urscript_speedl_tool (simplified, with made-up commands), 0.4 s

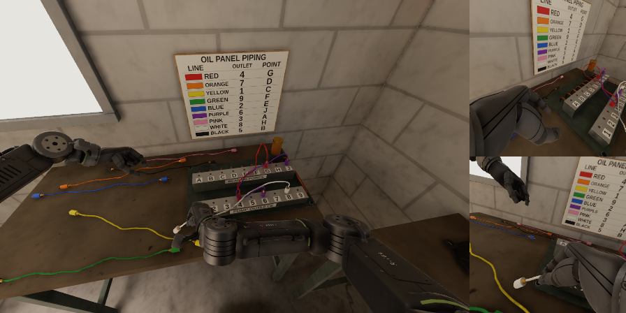R -138 494 253, -51 85 9, -9 -16 98, 0, tips 13 34 106, 13 46 106, 5 38 53, -8 36 47, -18 35 43. L -301 394 376, 63 74 -21, -20 -10 -97, 17, tips 13 -19 105, 13 -60 105, 5 -37 63, -9 -33 56, -18 -33 50. Base. Head 0 42. Camera 572, 0 67 74, 100 0 0

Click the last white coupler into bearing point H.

right: speedl(in_tool([-0.008, 0.012, 0.005, -0.09, -0.03, 0.10]), a=5)
right: rq_move(255)
right: set_thumb([0.000, 0.000, 0.000])
right: set_index([0.000, 0.000, 0.000])
right: set_middle([0.000, 0.000, 0.000])
right: set_ring([0.000, 0.000, 0.000])
right: set_little([0.000, 0.000, 0.000])
left: speedl(in_tool([-0.002, -0.001, 0.000, 0.00, 0.00, 0.00]), a=5)
left: rq_move(201)
left: set_thumb([0.000, 0.000, 0.000])
left: set_index([0.000, 0.000, 0.000])
left: set_middle([0.000, 0.000, 0.000])
left: set_ring([0.000, 0.000, 0.000])
left: set_little([0.000, 0.000, 0.000])
set_base([0.000, 0.000, 0.000])
set_head([0.00, 0.00])
